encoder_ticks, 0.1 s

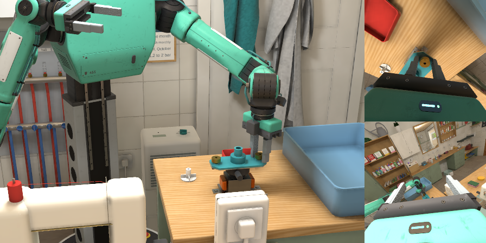R joints 42 34 -3 141 -118 73 28, 500 -167 504, 73 68 -7, 67 -72 -17, 110. L joints 58 28 -53 81 -122 103 134, 676 204 107, 0 -1 -100, 100 8 0, 36. Torso joints 744. Base. Camera 1683 -672 733, -79 48 -37, 52 85 0
2524,2432,2018,3652,701,2883,2366,110,2705,2367,1447,2969,662,3221,3577,36,744,0,0,2048

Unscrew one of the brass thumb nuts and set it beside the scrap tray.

2524,2432,2018,3652,701,2883,2366,110,2731,2383,1402,2970,700,3196,3280,36,744,0,0,2048
